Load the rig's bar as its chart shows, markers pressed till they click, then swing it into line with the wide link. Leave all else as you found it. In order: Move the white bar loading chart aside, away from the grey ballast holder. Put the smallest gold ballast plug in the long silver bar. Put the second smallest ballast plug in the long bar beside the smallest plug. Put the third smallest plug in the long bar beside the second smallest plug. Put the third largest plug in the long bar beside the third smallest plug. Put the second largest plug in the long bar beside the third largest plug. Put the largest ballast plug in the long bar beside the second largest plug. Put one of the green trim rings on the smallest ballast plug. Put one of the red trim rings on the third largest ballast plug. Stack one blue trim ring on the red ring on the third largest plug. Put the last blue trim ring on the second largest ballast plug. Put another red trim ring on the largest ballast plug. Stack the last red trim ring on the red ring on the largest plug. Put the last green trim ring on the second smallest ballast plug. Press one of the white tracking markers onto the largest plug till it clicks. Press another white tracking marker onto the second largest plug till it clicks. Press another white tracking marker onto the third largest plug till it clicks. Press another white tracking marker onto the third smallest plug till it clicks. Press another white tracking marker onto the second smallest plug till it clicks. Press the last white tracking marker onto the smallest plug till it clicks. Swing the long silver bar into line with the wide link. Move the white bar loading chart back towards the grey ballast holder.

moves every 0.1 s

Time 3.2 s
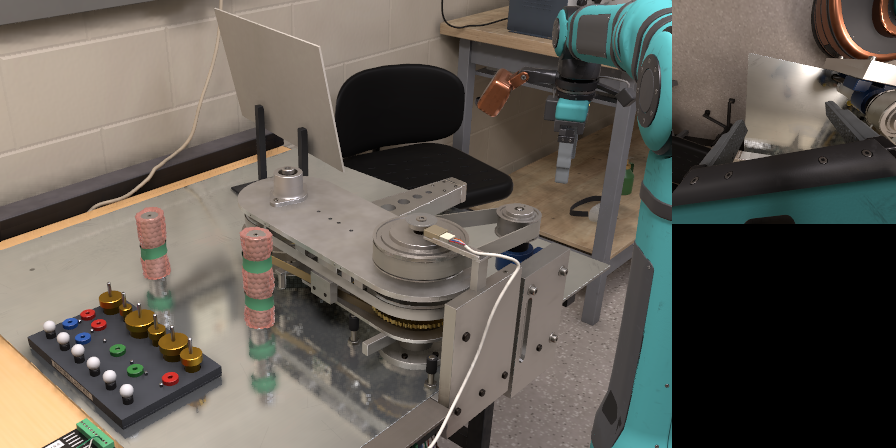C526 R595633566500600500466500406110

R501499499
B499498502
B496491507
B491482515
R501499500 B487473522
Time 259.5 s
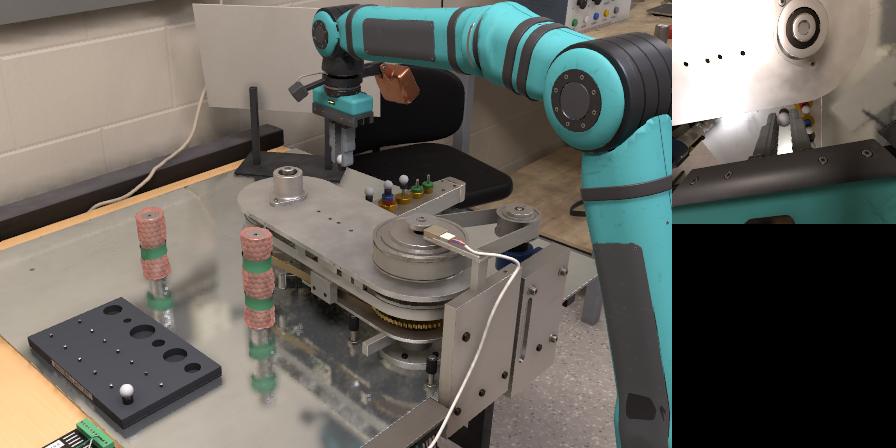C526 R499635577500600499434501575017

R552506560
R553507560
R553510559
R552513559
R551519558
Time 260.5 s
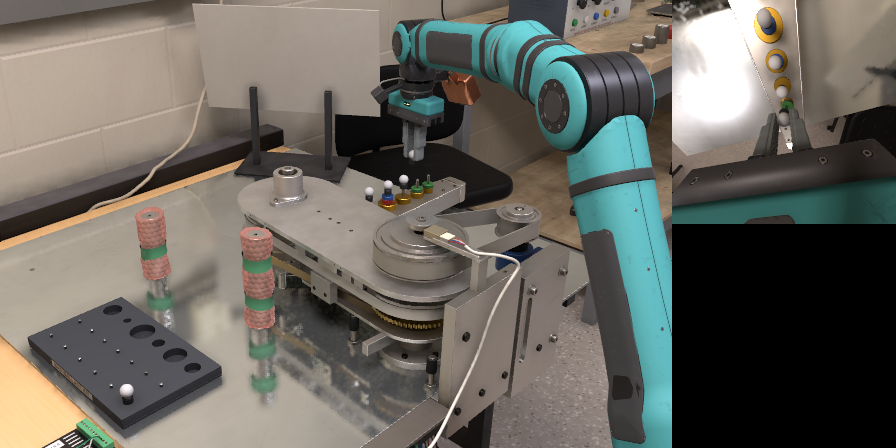C526 R535652623500600499434501575017

R508524508
R504514503
hold
hold
hold
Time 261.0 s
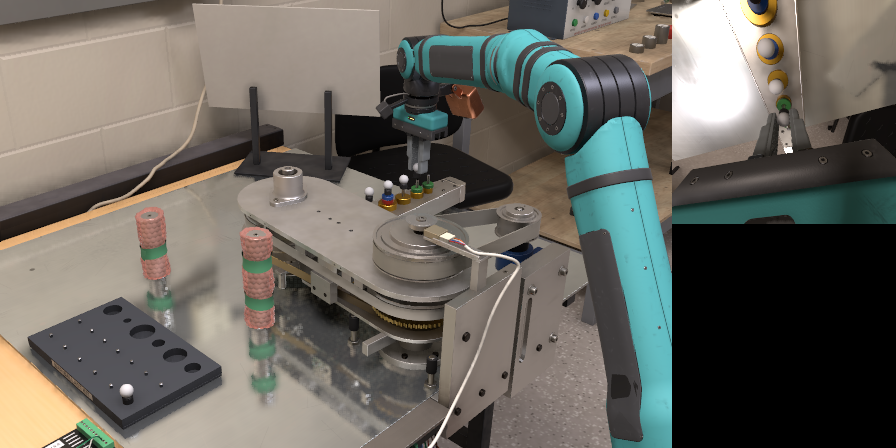C526 R537659625500600500434500575017

R501499499
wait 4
R501500499
R501501499
R501503499
R501504499
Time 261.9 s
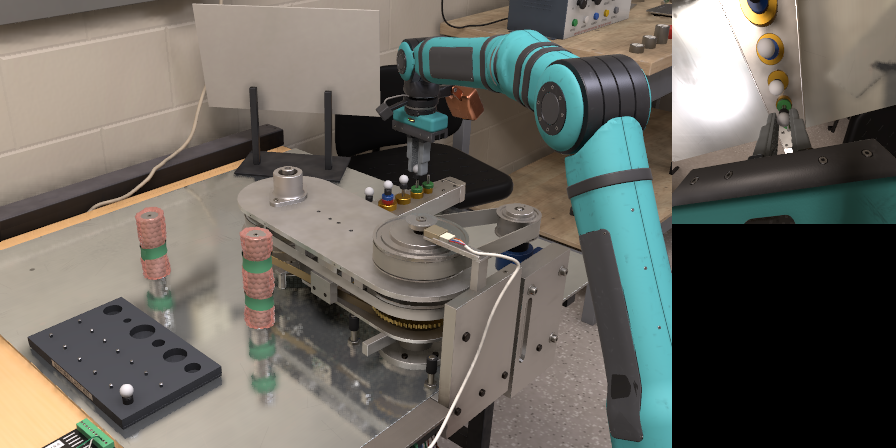C526 R537660625500600500434500575017

R501505499
R501506500
R501506500
R501508500
R501506499
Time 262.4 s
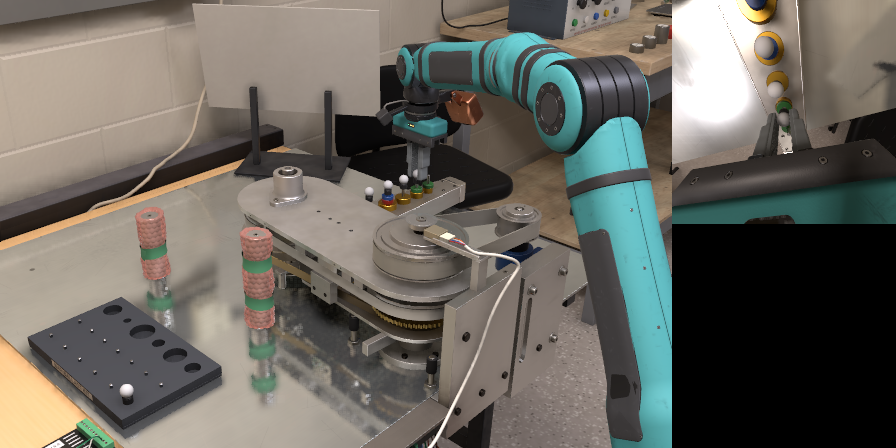C526 R537662625500600500434501575017

R501505499
R501504499
R501501500
R500499500
hold
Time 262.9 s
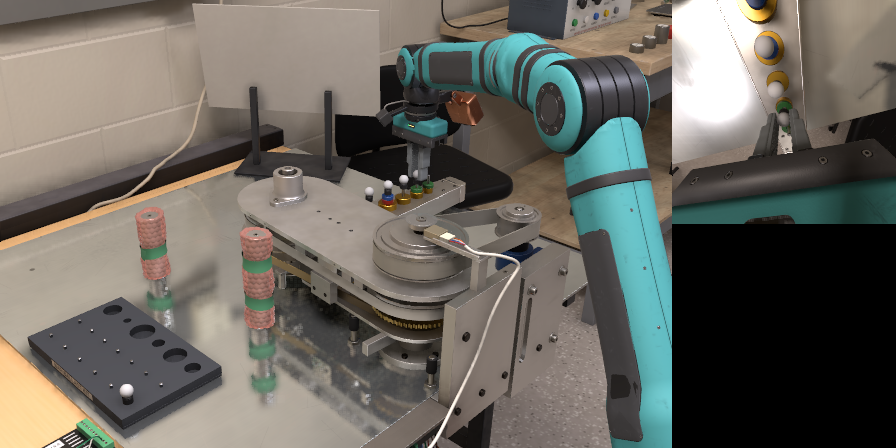C526 R537662625501600499434501575017

hold
R501499499
hold
hold
R501499499500500501512
hold
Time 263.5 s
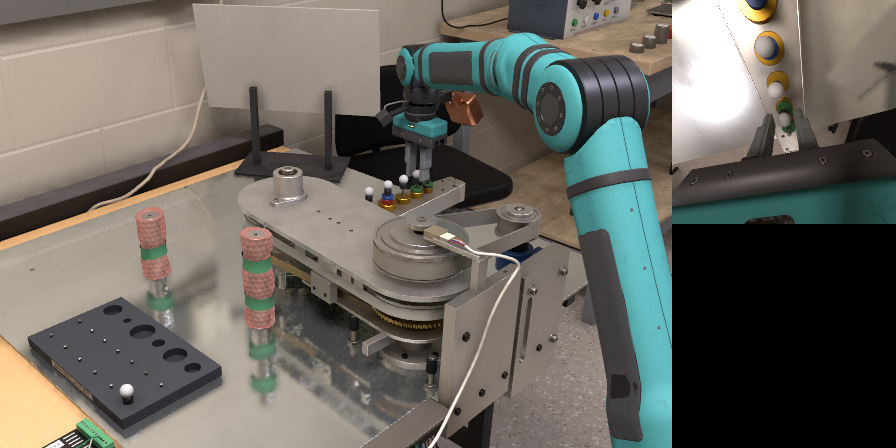C526 R537663625500600500434500575029

hold
hold
R501497499
R501495499
R500486498
R497472495
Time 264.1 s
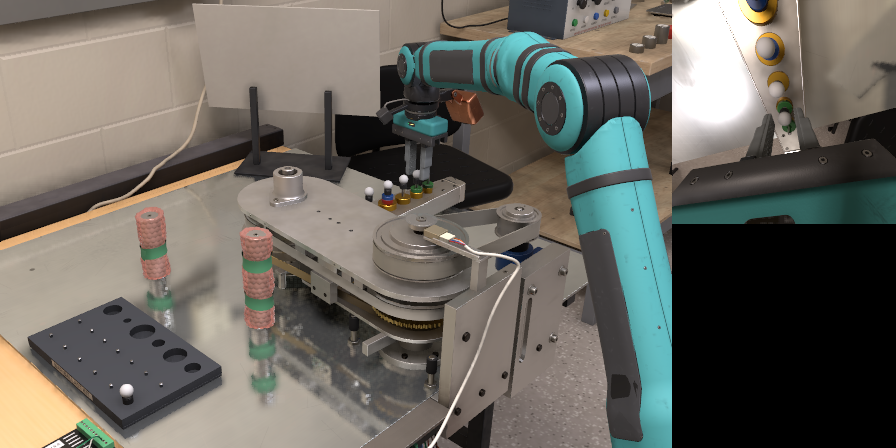C526 R537661625500600500434500575029

R490461485
R479458469
R468463455
R460470445
R457477440
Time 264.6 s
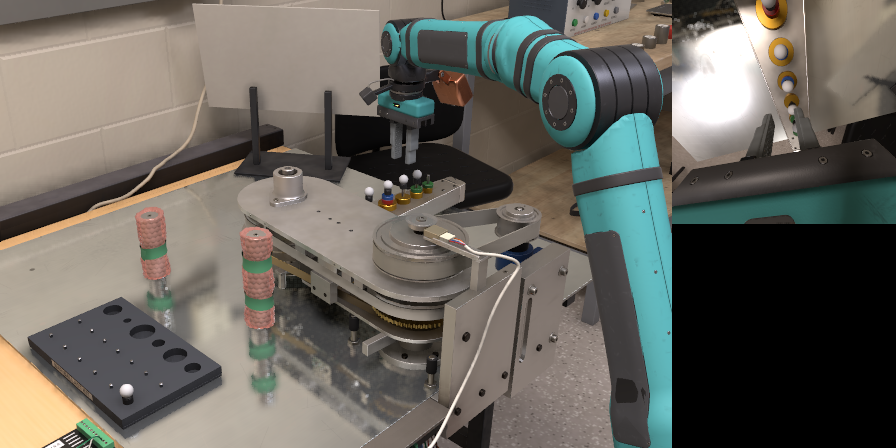C526 R527647611500600500434500575029

R455483437
R454487436
R454490435
R454493435
R454494435
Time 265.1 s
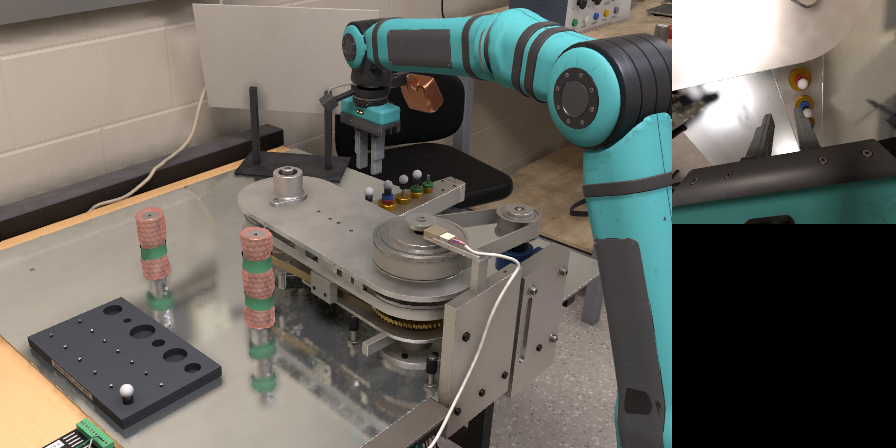C526 R509643586500600500434500575029

R454495435
R454496436
R453497435
R453498435
R453498435
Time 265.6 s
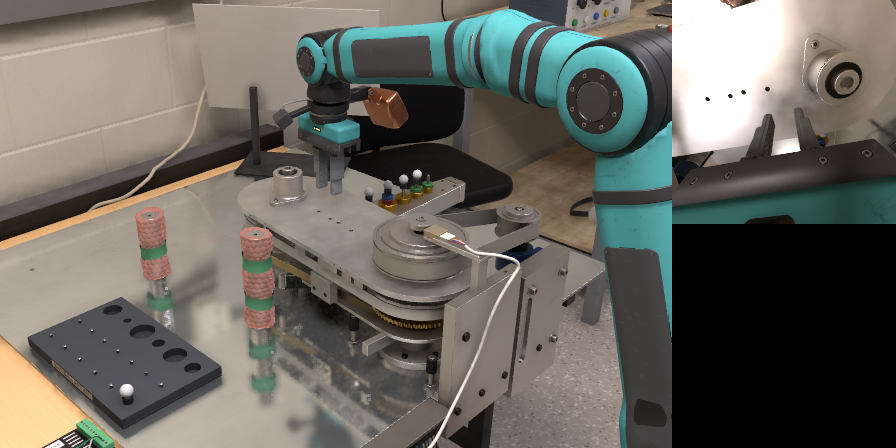C526 R491642561500600500434500575029

R454499435
R454499435
R454499435
R453498435
R453498436
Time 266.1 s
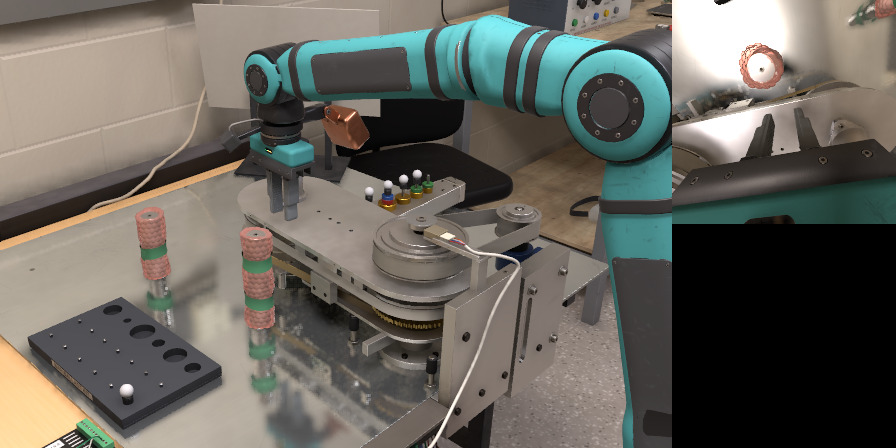C526 R473642536500600500434500575029

R453499436
R453499435
R453498435
R453498435
R453498435
